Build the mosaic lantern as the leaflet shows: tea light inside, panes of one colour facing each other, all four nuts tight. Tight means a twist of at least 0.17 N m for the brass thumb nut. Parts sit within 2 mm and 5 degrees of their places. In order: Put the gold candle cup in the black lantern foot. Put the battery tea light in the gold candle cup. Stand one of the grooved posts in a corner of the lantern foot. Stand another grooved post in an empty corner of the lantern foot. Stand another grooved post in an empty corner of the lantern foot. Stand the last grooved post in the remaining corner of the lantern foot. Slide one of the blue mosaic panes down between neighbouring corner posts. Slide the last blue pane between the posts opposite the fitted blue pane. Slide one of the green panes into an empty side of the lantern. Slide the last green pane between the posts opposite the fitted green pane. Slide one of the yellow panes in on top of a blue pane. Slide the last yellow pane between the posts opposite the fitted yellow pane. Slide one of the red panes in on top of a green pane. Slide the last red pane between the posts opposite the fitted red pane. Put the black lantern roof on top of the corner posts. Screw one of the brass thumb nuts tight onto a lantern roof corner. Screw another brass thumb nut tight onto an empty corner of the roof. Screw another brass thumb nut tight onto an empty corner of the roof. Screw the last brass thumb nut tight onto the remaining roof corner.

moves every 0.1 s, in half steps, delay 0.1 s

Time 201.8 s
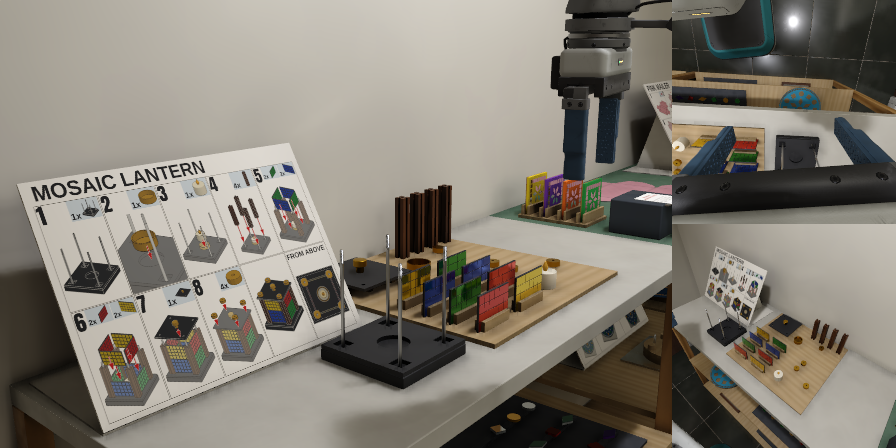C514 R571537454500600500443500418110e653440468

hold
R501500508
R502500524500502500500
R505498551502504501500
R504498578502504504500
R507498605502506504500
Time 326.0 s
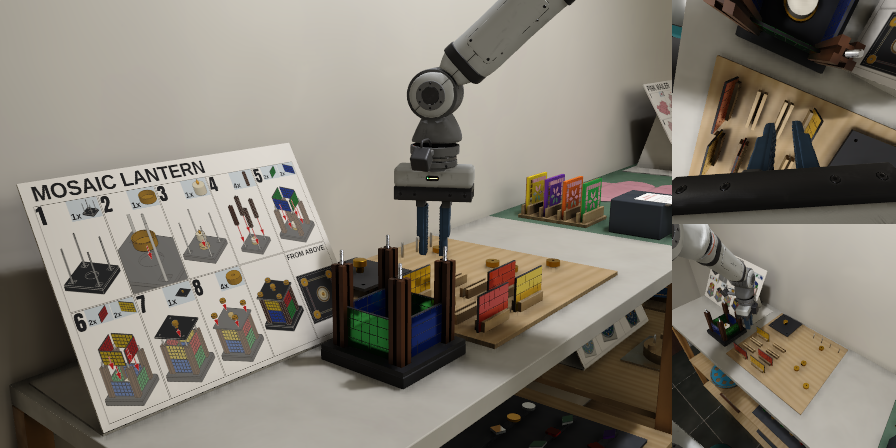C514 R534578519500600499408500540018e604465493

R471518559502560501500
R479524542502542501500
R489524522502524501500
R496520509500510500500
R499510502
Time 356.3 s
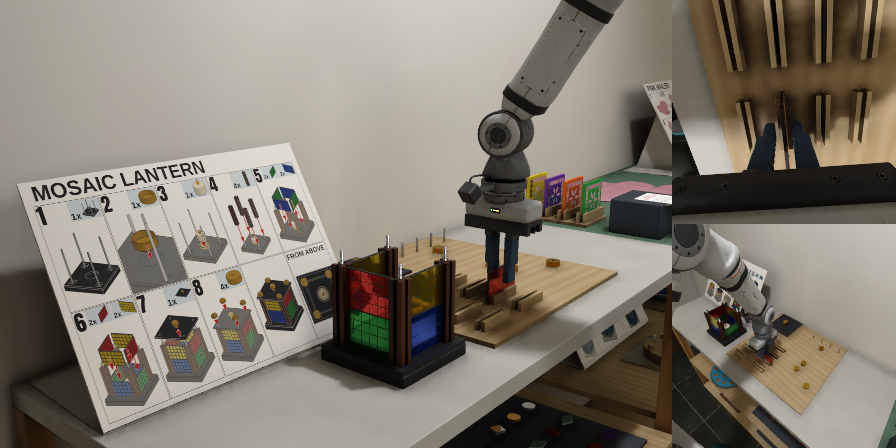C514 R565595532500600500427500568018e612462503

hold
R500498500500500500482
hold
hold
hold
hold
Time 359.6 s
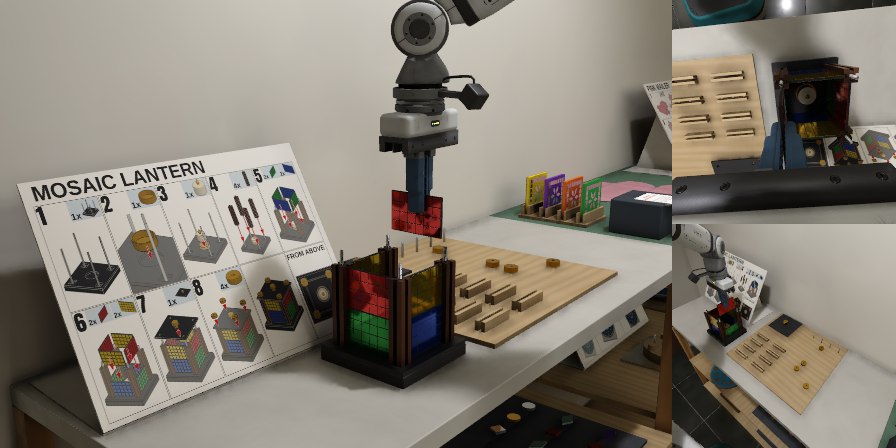C514 R528556492500600500432500427003e610457479

R501524498
R501528498
R500526500
R500520500
R502514501
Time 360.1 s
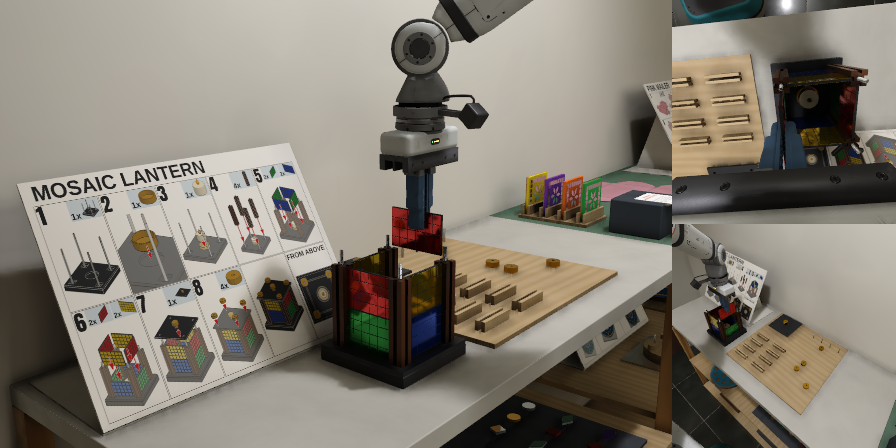C514 R528563492500600500431500427003e607459479

R500508500
R500502500
hold
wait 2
R500512500
R500526500
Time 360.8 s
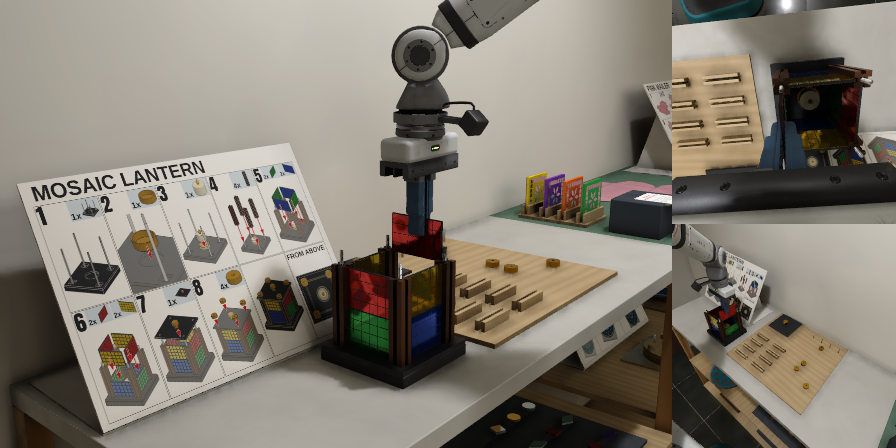C514 R528564492500600500431500427003e606460479

R500542500
R500550500
R500548500
R500534500
R503520500
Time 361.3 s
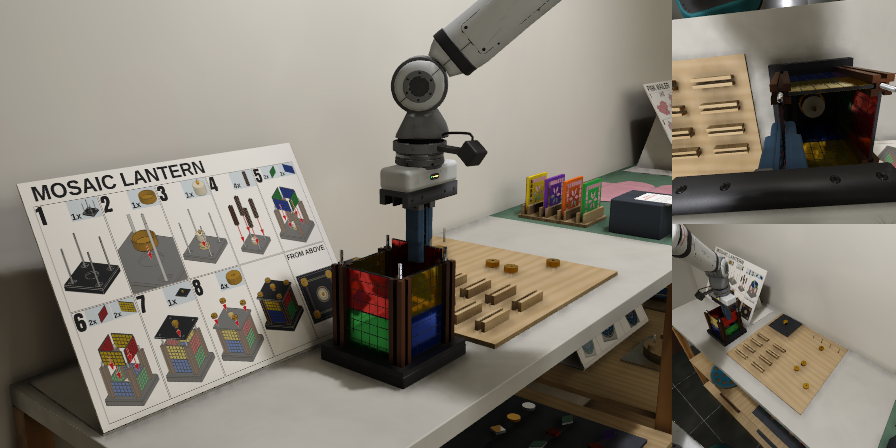C514 R527575492500600500431500427003e602464480

R501510498
R500504500
hold
hold
hold
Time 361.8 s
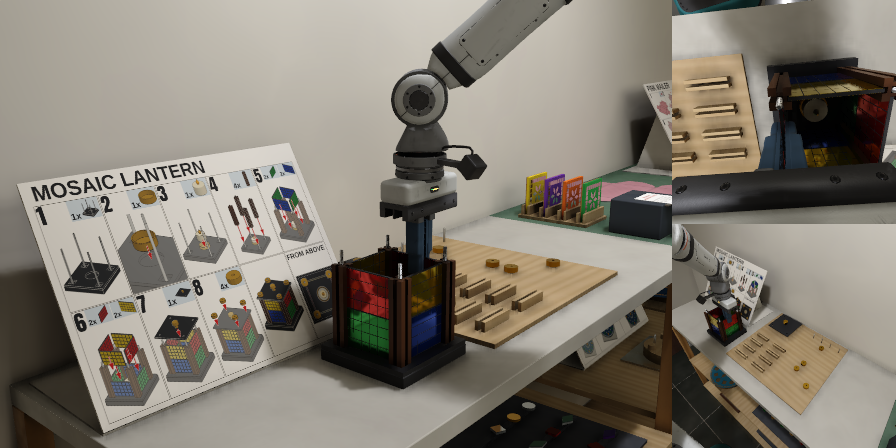C514 R527577492500600500431500427003e601464480

R500500500500500500515
hold
hold
hold
hold
hold
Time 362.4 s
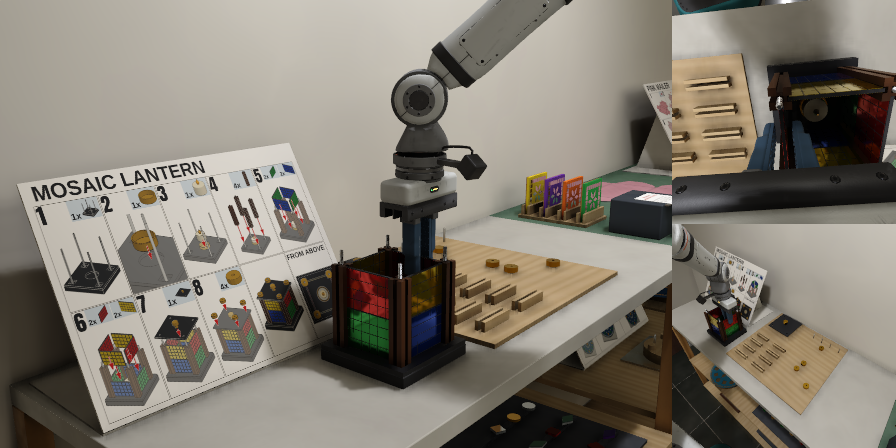C514 R527577492500600500431500427018e601464480

hold
hold
hold
R500488500
R500474500
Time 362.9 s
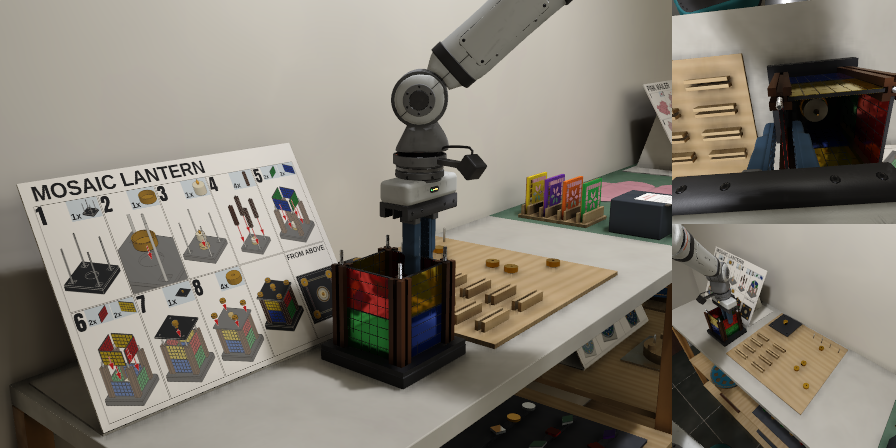C514 R527577492500600500431500427018e601464480

R502456501
R502444507
R503444522
R502456544500500500522
R506484572
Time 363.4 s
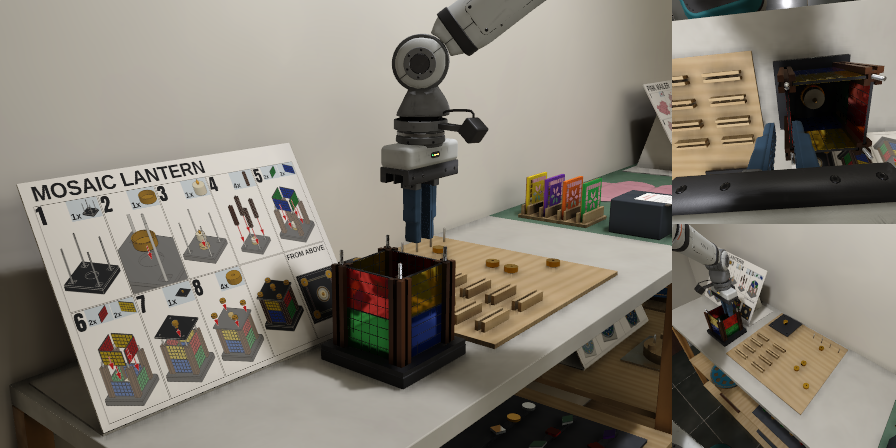C514 R528564496500600500432500427018e607460481

R508508593
R502528608
R494536615
R478538616
R467534615
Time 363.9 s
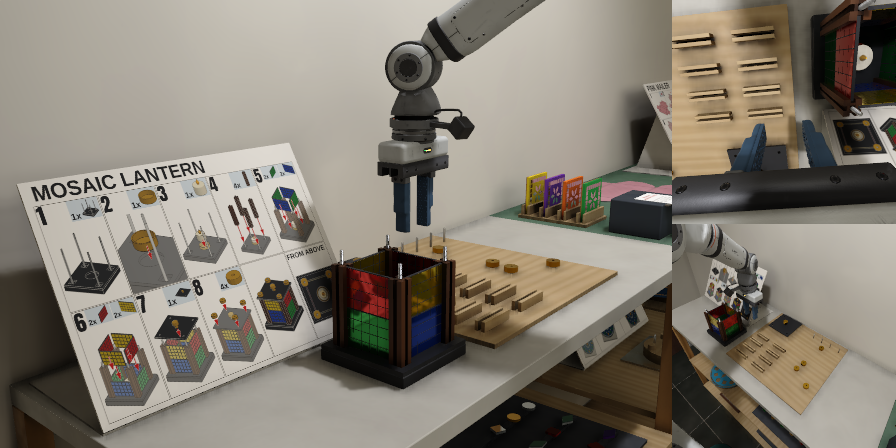C514 R527570524500600499431500427040e602467495

R454532613
R446532609
R444534603
R448536593
R461538573
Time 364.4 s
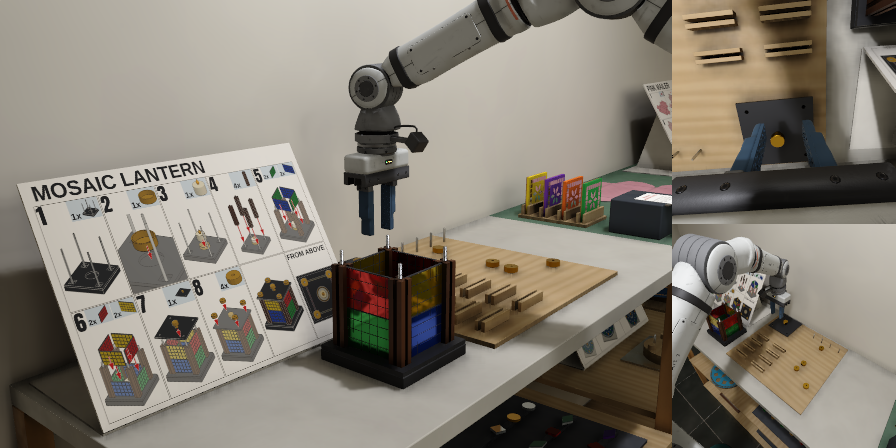C514 R514579551501600499432500427040e590489510

R472538551
R484532528
R492524511
hold
R500502500502498501500
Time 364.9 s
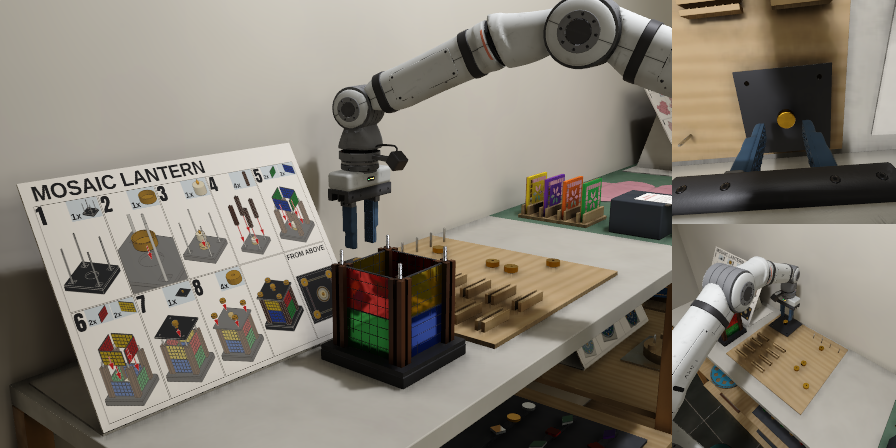C514 R510586559500600499432500427040e587500515

hold
hold
R498508499
R498518499
R500532497
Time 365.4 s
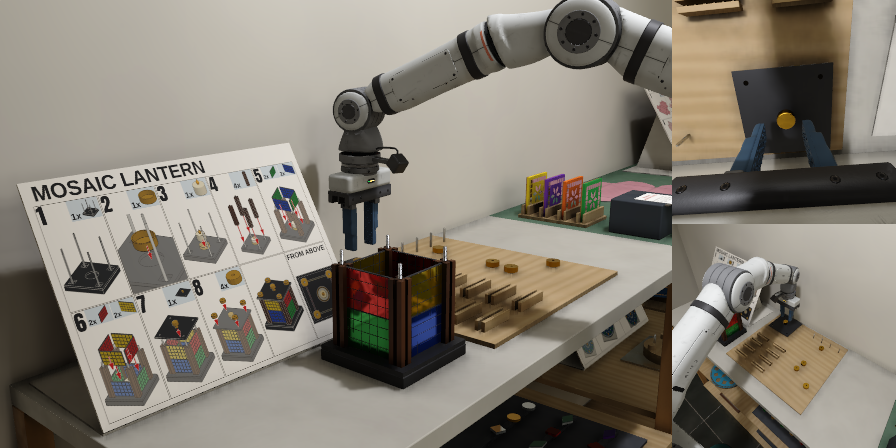C514 R510588559500600500432500426040e586500515

R500540497
R500540497
R498530499
R500518500
hold
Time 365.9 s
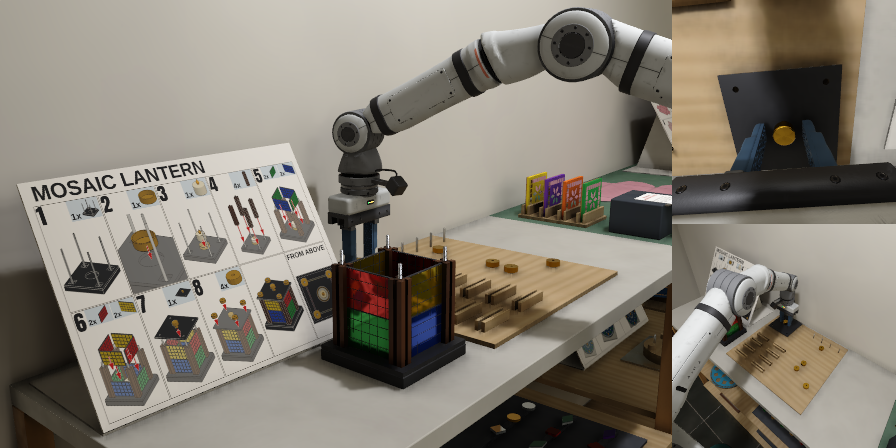C514 R510597558500600500432500426040e585504516

hold
R500498500500500500472
hold
hold
hold
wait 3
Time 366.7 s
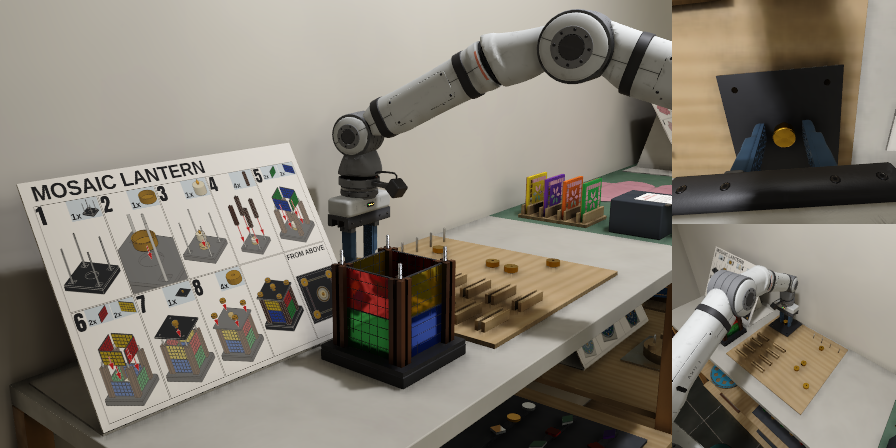C514 R510597558500600500432500426035e585505516

hold
hold
hold
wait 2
R501490498
R501474498
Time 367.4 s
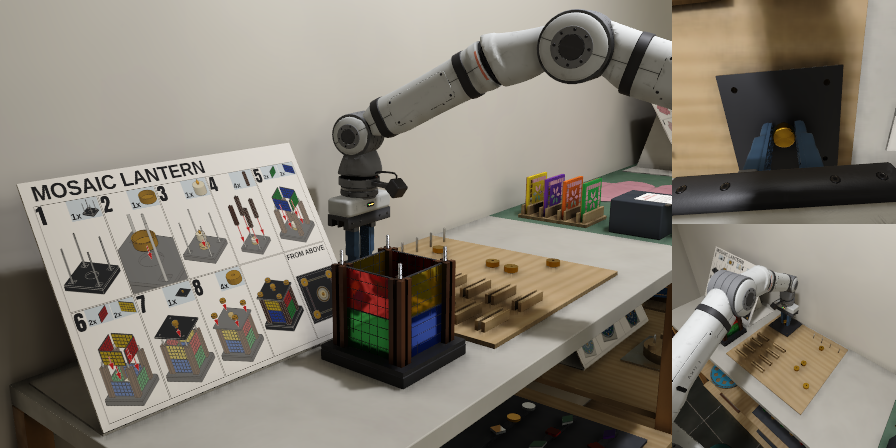C514 R510597558500600500432500426023e585505516

R500450500
R500430500
R500410500
R501398498
R501396496
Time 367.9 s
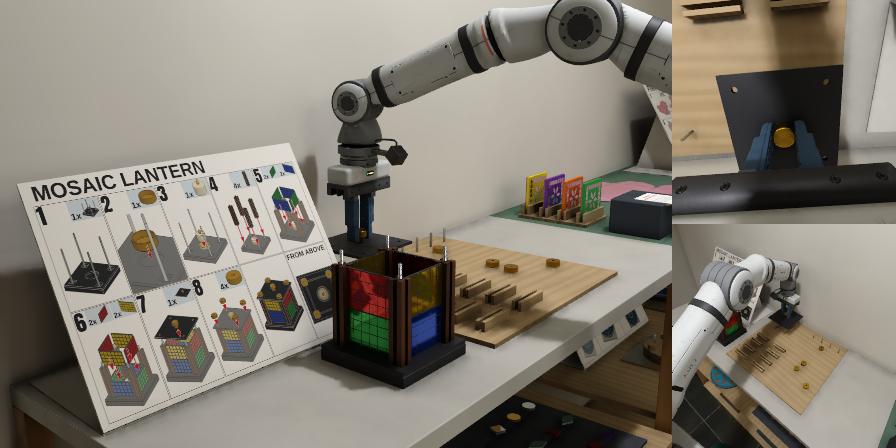C514 R510581558500600500432500426023e587498514

R503404490
R507420468
R513436442
R520458413
R523476392
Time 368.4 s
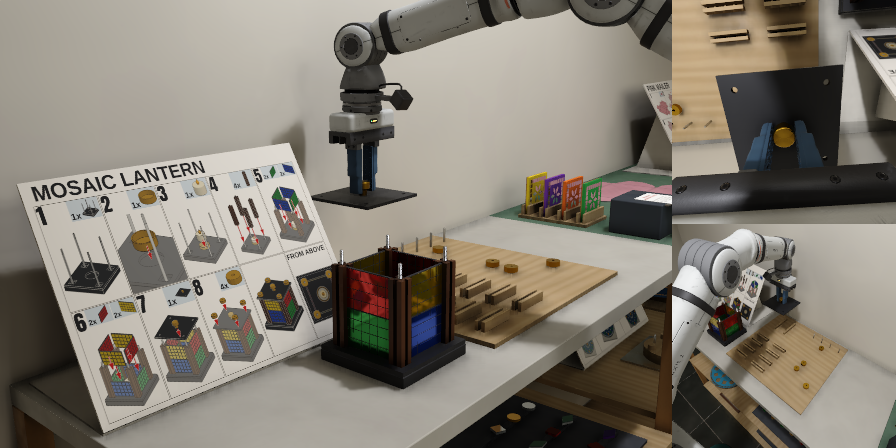C514 R512559547500600500432500426023e593482506

R526488377
R528492371
R528492371
R527492373
R526494375
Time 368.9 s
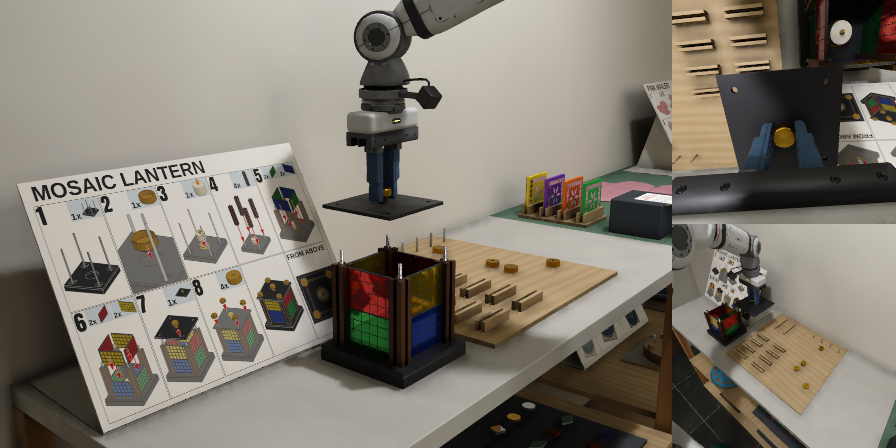C514 R519558514500600500432500427023e601466489

R525498379497502500500
R522502397
R518508422
R510512453
R505512476
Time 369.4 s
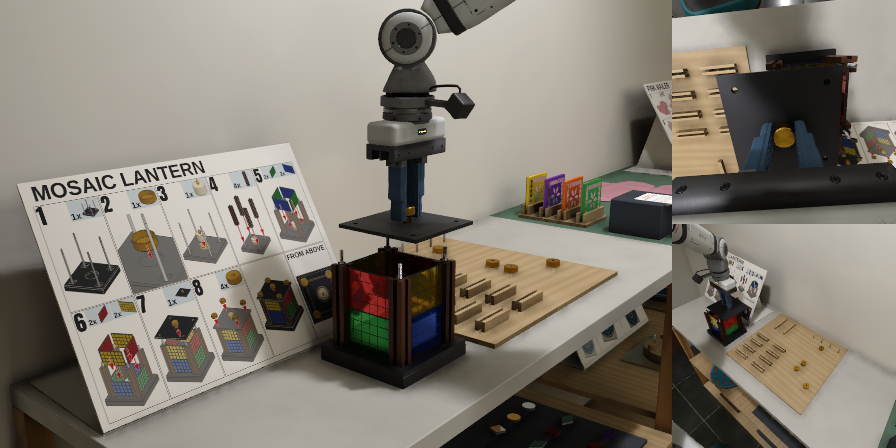C514 R524559491500600500431499427023e606460479

R502506491
hold
hold
hold
R497498498
R493498492
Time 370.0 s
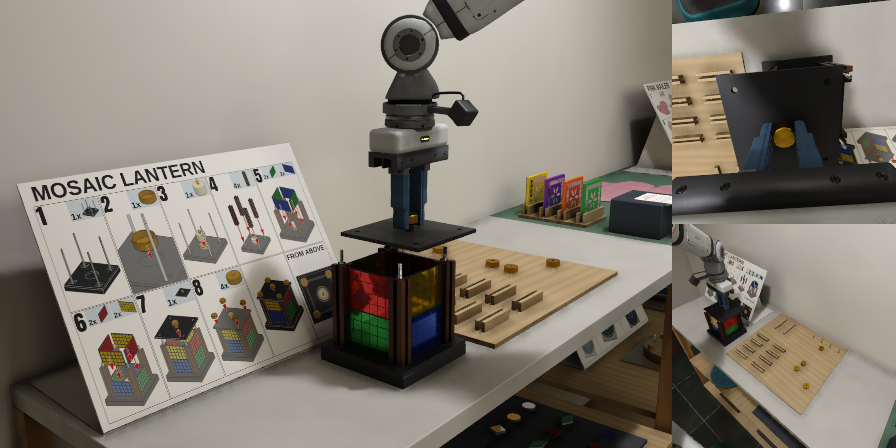C514 R524561489500600499431499427023e606460478

R486498485
R483498480501500498500
R481500478
R483502480
R488506486
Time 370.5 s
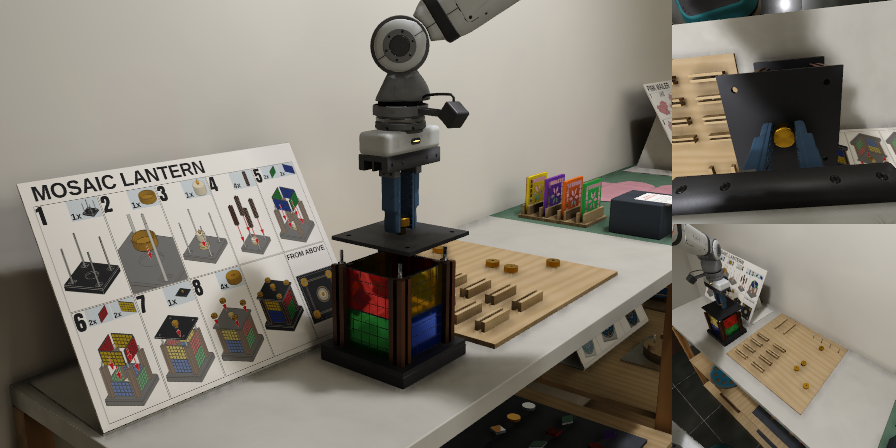C514 R520561485501600500431500427023e602463476

R493510492
R497514498
R500512500
R500510500
R500506500
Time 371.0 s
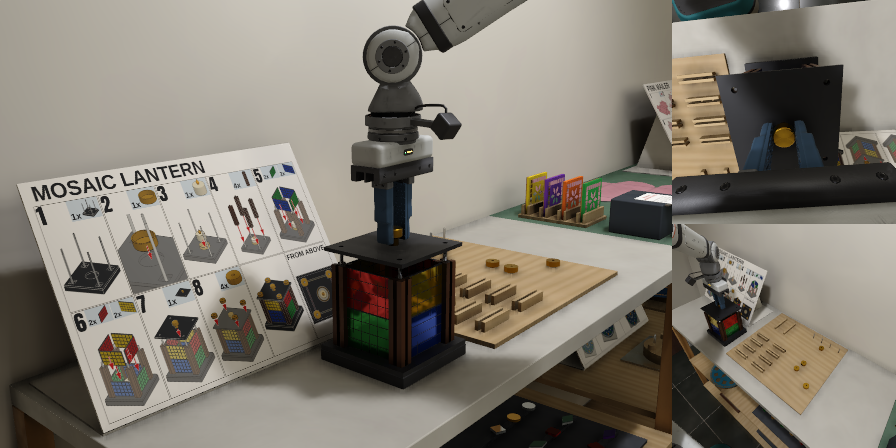C514 R518564484500600500431500427023e600464476

hold
hold
hold
hold
R503502500
R503506500
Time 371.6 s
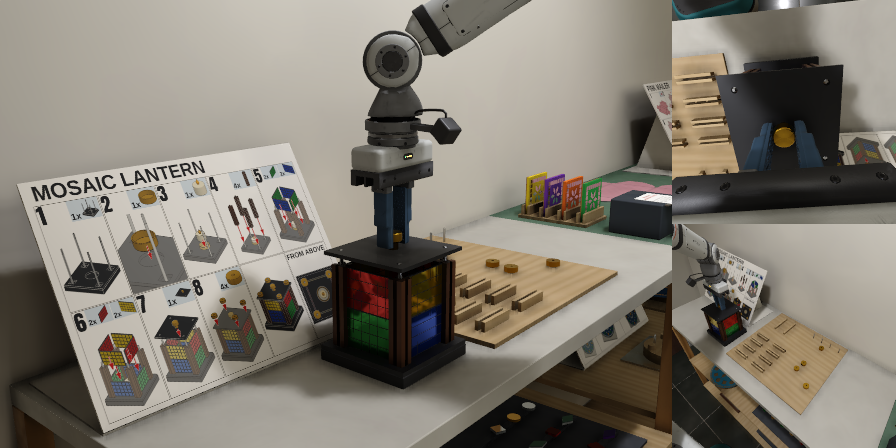C514 R518565484500600500431500427023e600465476

R500510500
R500512500
R500512500
R500508500
hold
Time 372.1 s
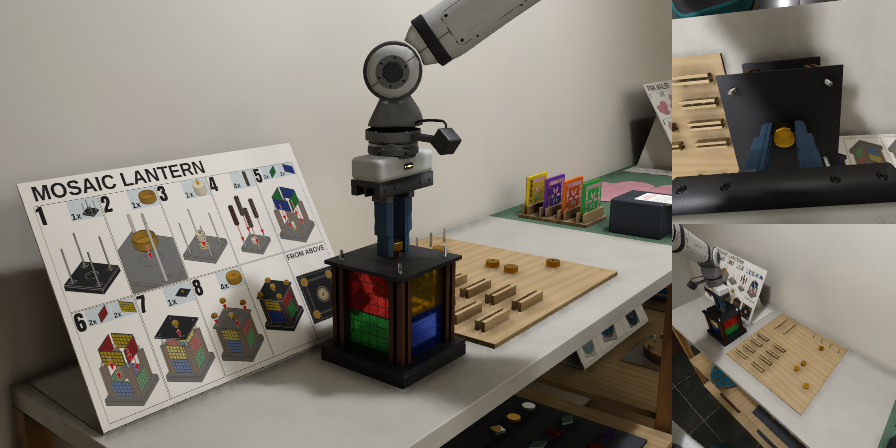C514 R518568484500600500431500427023e599466476

hold
R502502501500500500515
hold
hold
hold
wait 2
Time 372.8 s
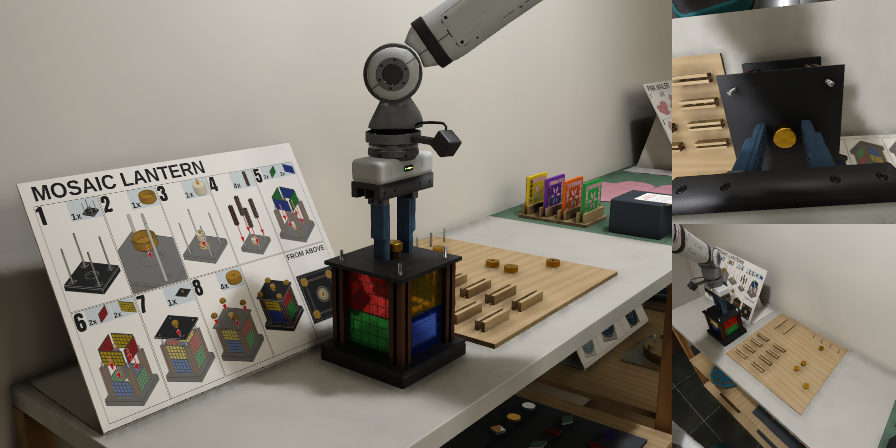C514 R518569484501600500431500427038e599466476

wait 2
R501488498
R501476498
R504462505500496500500
R509456514500490500500
R522460531500476500500
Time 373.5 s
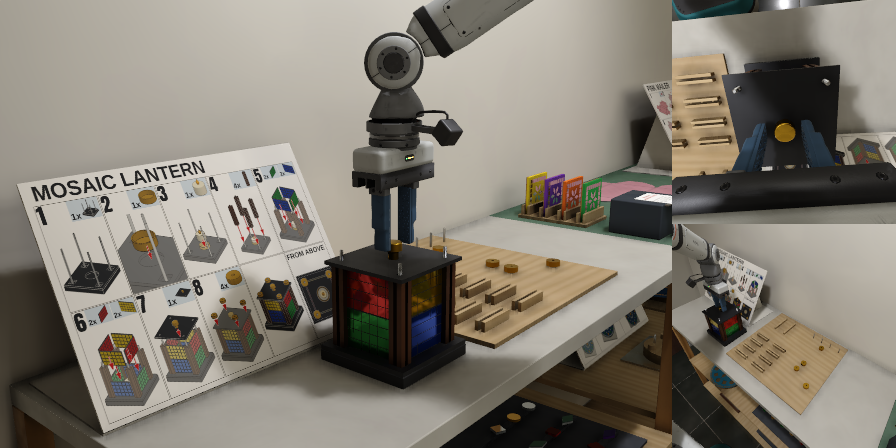C514 R519563484500600500433500426038e602463476

R534474548500462500500
R550498570500446500500
R562518588500434500500
R569532599501426498500
R570536600501422498500
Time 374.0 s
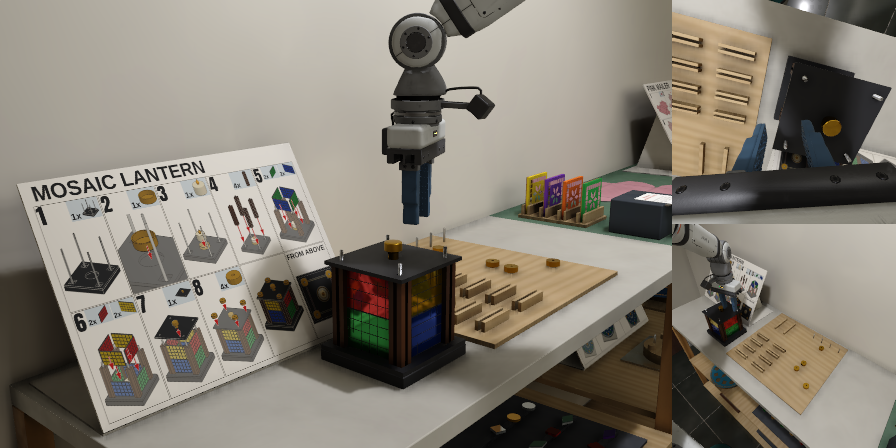C514 R531562501500600500471500404038e610458484

R569536599501422498500
R570536600502422501500
R572538601502422501500
R572538601501422498500
R570538600501422498500
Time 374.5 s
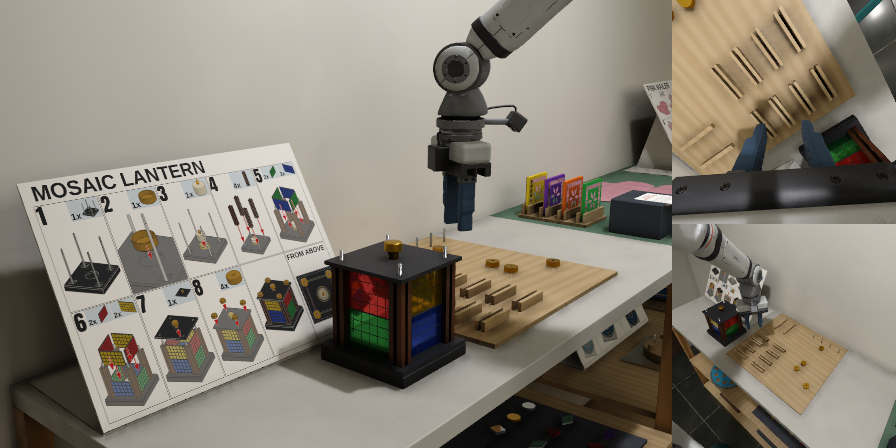C514 R547570524499600500534500406038e615457493

R570538600501422498500
R572536598501422498500
R569536599502422501500
R565540593502426501500
R561544585501434498500
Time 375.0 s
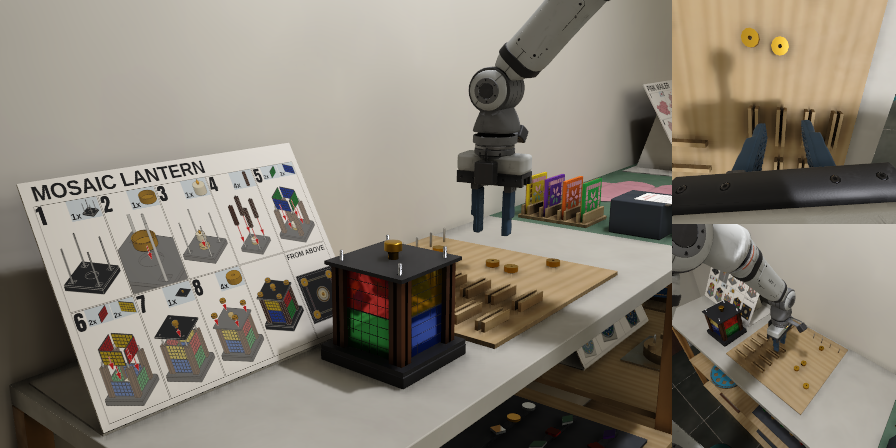C514 R568581553499600500590500456038e620460511

R547544567501448498500
R534540548503462500500
R520532527502478501500
R509522512500490500500
R502512501
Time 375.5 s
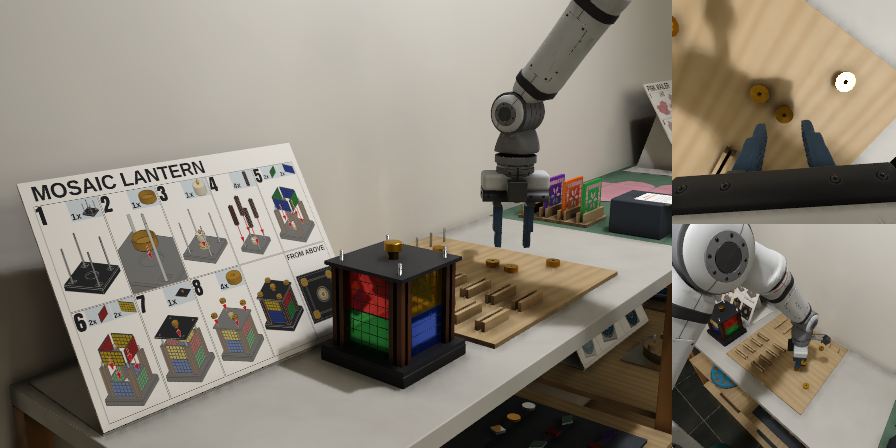C514 R577591566499600500600501490038e620466520

R498504499
hold
hold
R500506500
R500516500
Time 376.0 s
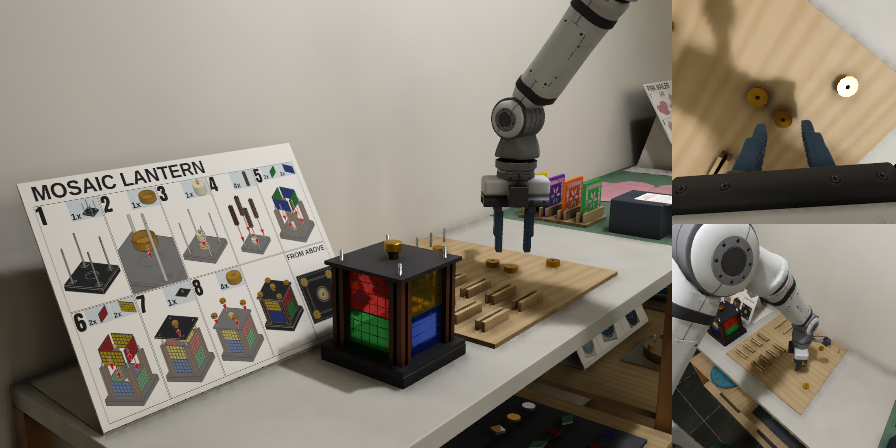C514 R577593566500600500600500491038e620466520

R500530500
R500538500
R500534500
R500526500
R501514498
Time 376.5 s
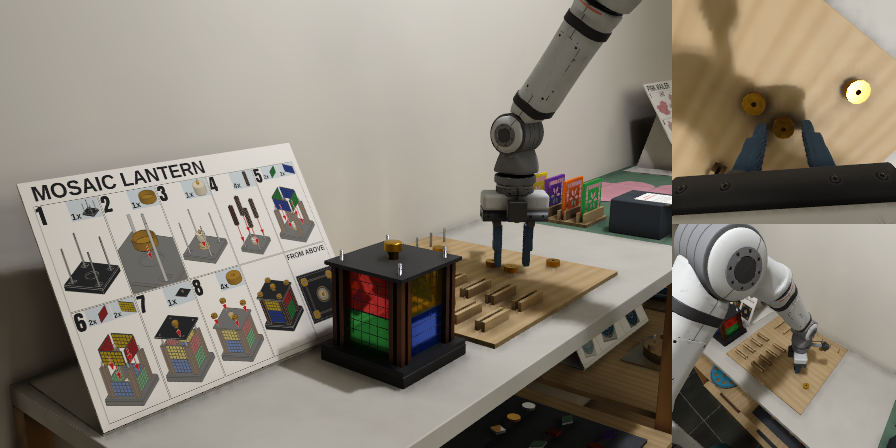C514 R577600566500600500600500491038e617471523

R500506500
hold
R500500500502500501475
hold
R501500498500500500500
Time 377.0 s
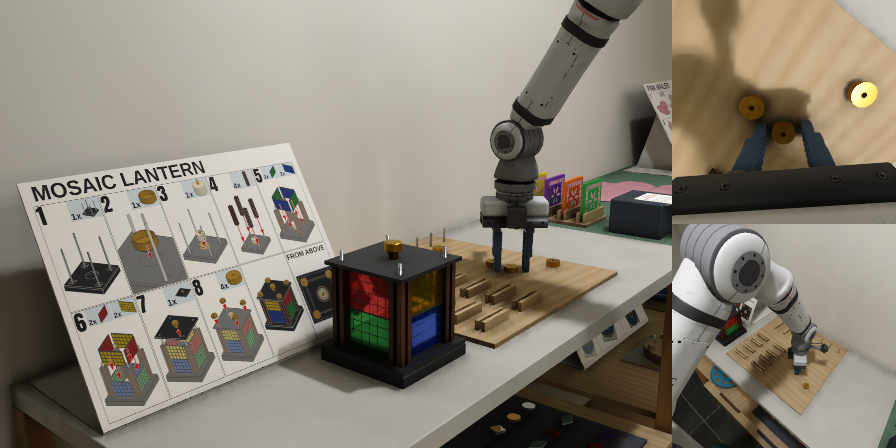C514 R577602566499600500600501491031e617471523

hold
R500500500
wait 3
R497490498
R495478494500496500500
R483462480500490500500
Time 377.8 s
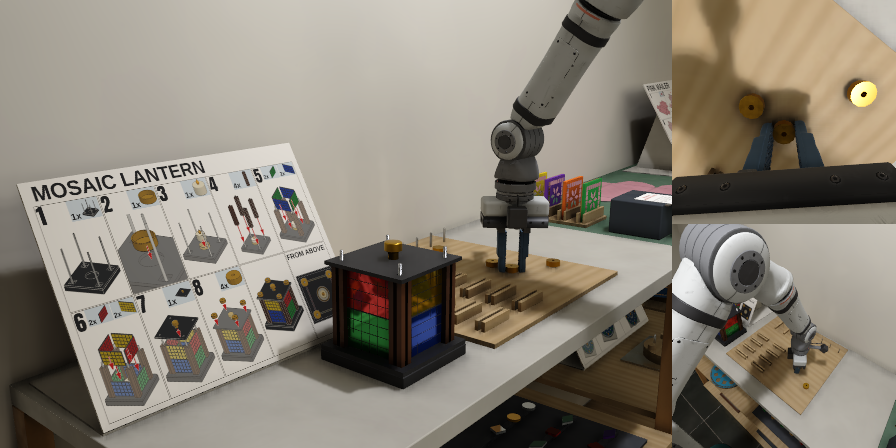C514 R577601566500600500600500491023e617470522

R469452465500484500500
R449446445500474500500
R434442428500466500500
R425442417500462500500
R421446412498460499500
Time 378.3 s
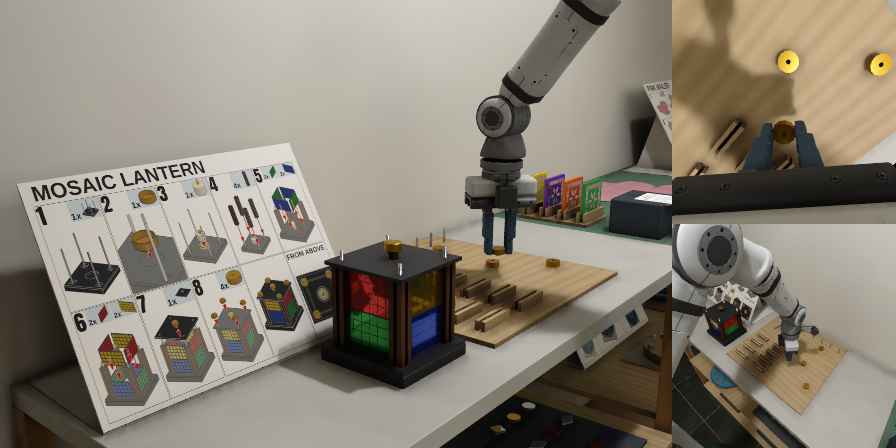C514 R565588553500600500599500513023e615463509

R420448410498458499500
R418448412500458500500
R420446410499458502500
R421446412499458502500
R421446412498458499500
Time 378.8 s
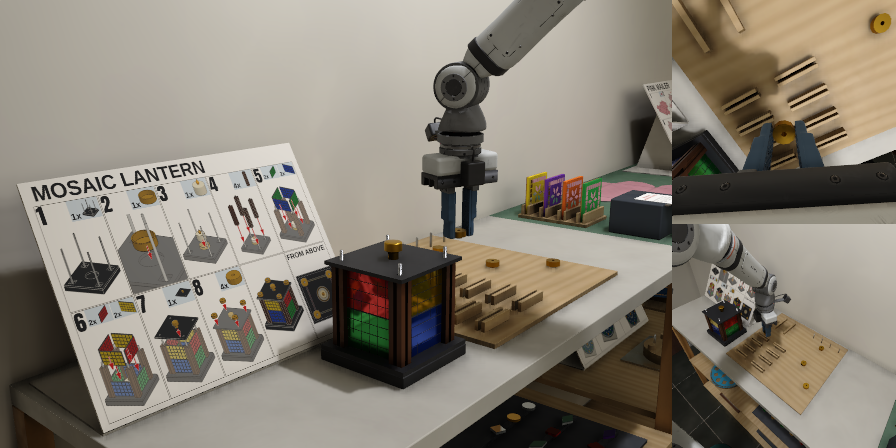C514 R544574530500600500587500549023e610460495

R418448412498458499500
R420448410500458500500
R420448410499458502500
R420446410499458502500
R420448413500458500500
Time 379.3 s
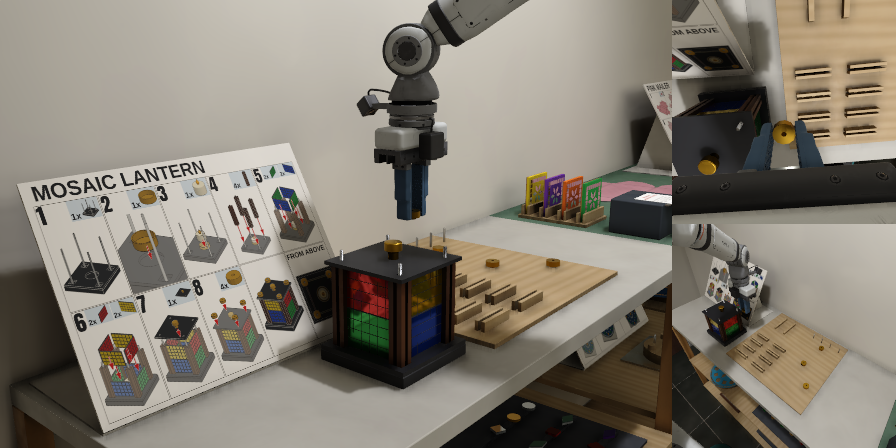C514 R523560507500600500563500578023e603463484

R422452414500460500500
R426458418500462500500
R438480429499468502500
R452506447499476502500
R471530469498484499500
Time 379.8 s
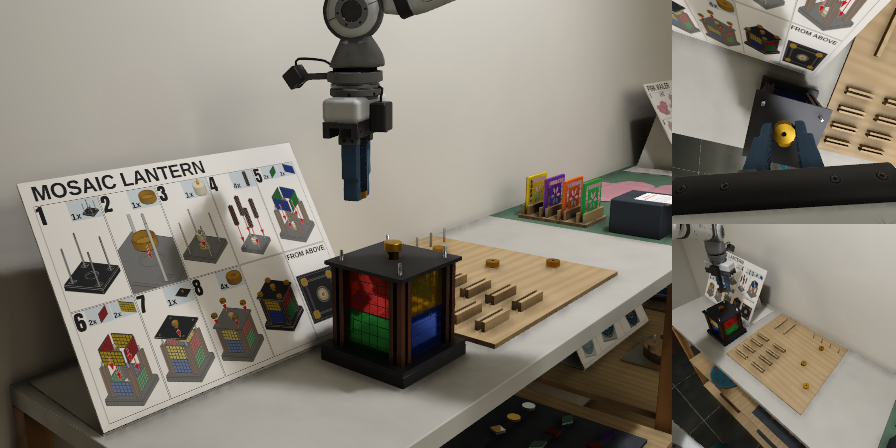C514 R504551486500600500534500594023e593472476

R486542485500492500500
R496540495
R501528498
R500514500
hold
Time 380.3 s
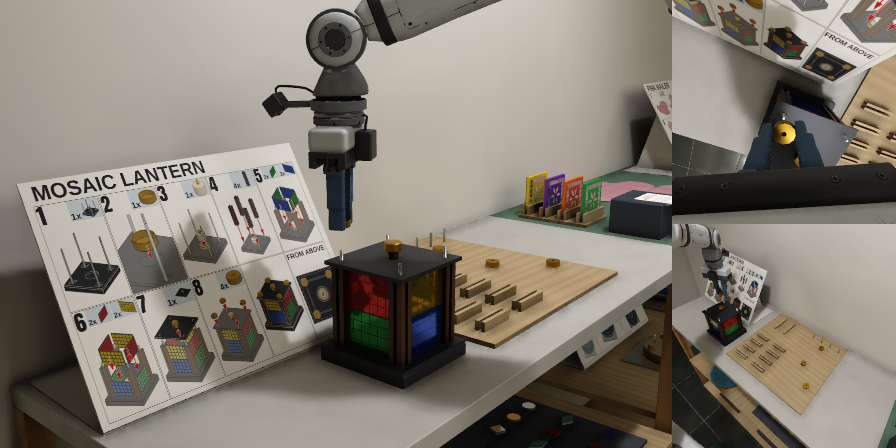C514 R501559483500600500529500596023e590475475

hold
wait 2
R500506500
R500512500
R500522500
R500526500
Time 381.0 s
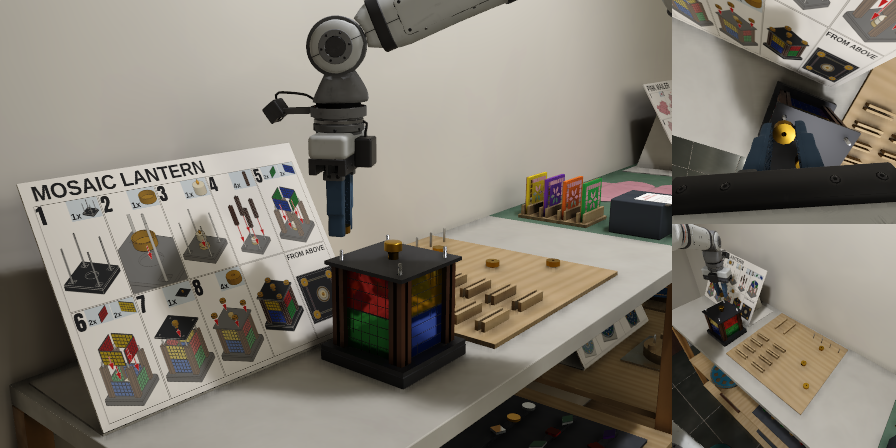C514 R501561483500600500529500596023e589476476

R502524501
R500518500
R500510500
R500506500
hold
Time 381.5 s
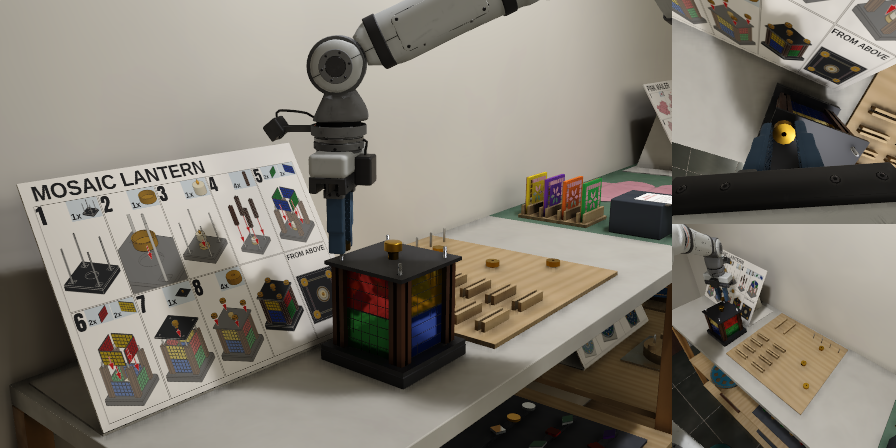C514 R501566483500600500529500596023e588478476

hold
hold
R500506500
R500514500499506502500
R502512501499546502500
R502504501500588500500
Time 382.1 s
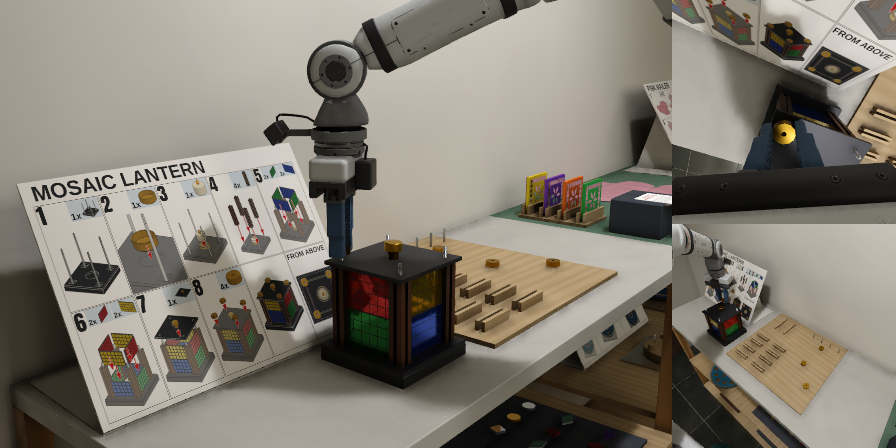C514 R501568483500600500530500595023e588478476

R502500501500612500500
R502500501500616500500
R502500501500616500500
R502500501500616500500
R502500501500616500500
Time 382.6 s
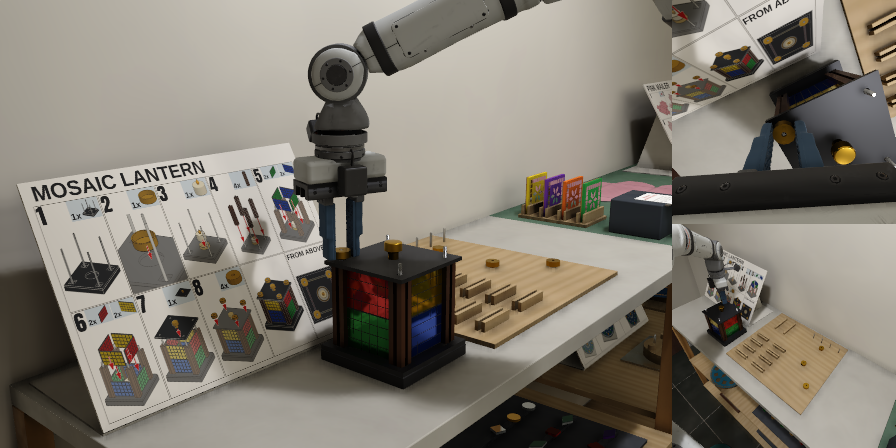C514 R501568483500600500594500533023e588478476

R503500502500616500500
R503500502499616502500
R503500502499616502500
R503500502500616500500
R503500502498616499500
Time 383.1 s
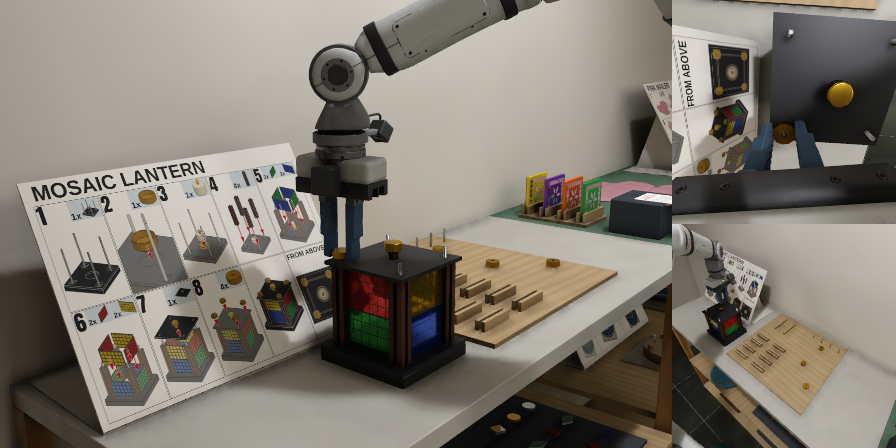C514 R501569483499600500569500427023e588478476

R503500502498616499500
R503500502498616499500
R502500501500616500500
R502500501500618500500
R502500501500618500500
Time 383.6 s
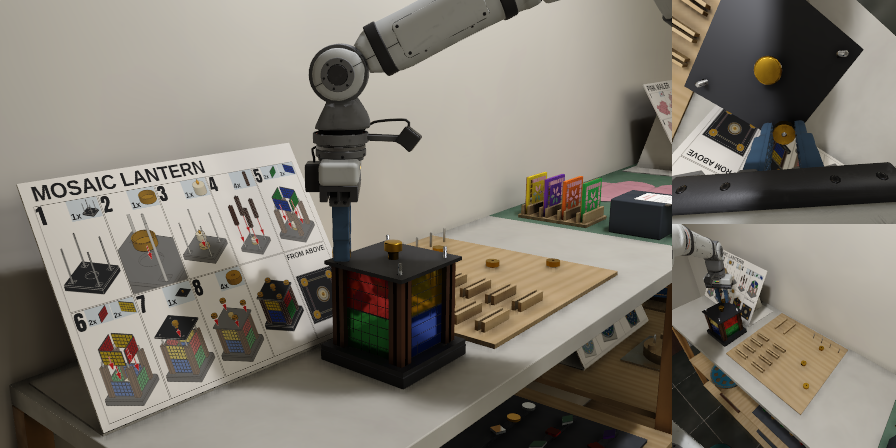C514 R501569483500600500472500404023e588478476

R502500501498616499500
R502500501498616499500
R502500501500616500500
R502500501500616500500
R502500501500616500500
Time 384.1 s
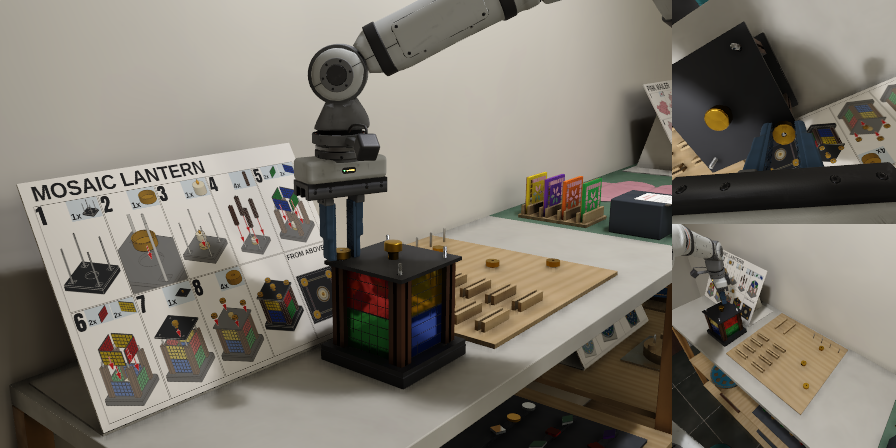C514 R501569483500600500403500477023e588478476

R502500501500616500500
R502500501500616500500
R501498498500616500500
R500498500500616500500
R500498500500616500500
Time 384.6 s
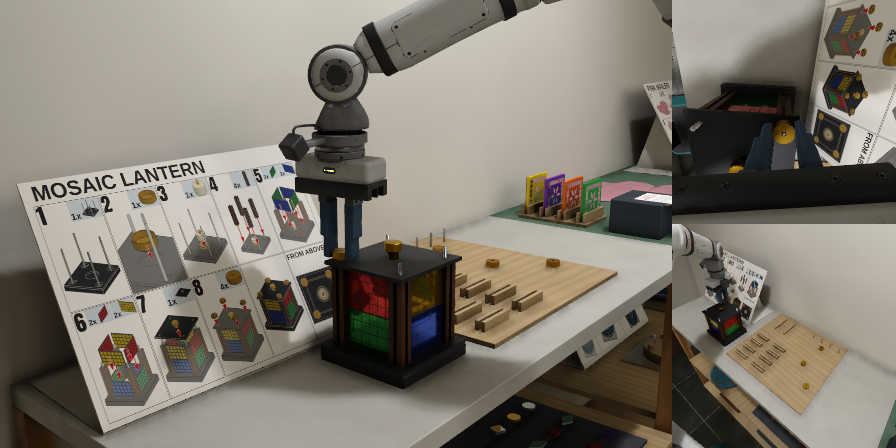C514 R501569483500600500431500573022e588478476

R500500500500610500514
R500498500500570500510
R500498500500528500500
hold
R500500500500492500500
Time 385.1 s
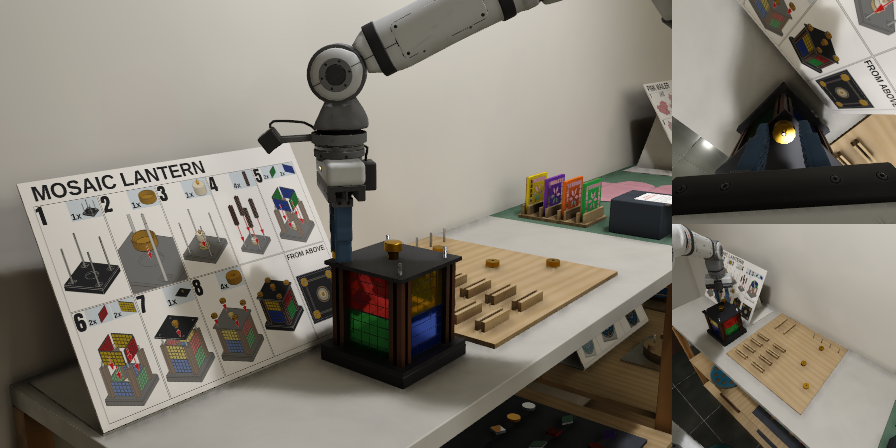C514 R501568483500600500487500599032e588478476

R500500500500452500500
R502500501500410500500
R503500500500388500500
R503500500500384500500
R500500500500384500500
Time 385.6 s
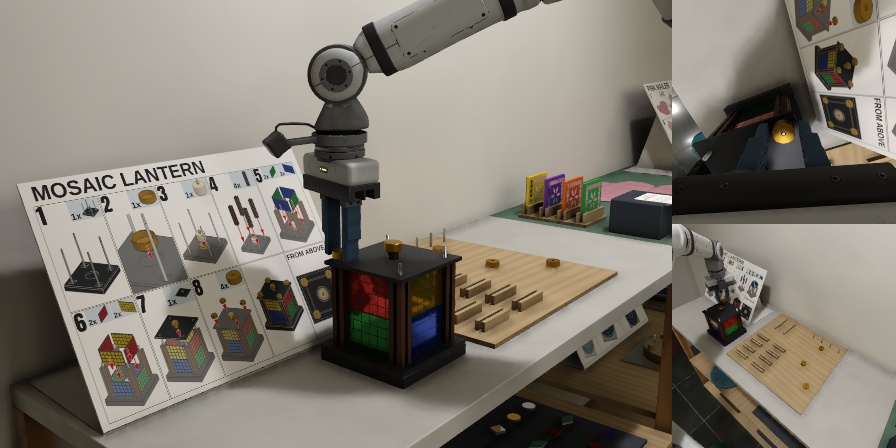C514 R501569483500600500431500572032e588478476

R500498500500384500500
R500498500500384500500
R502500501500384500500
R502500501500384500500
R500500500501384498500
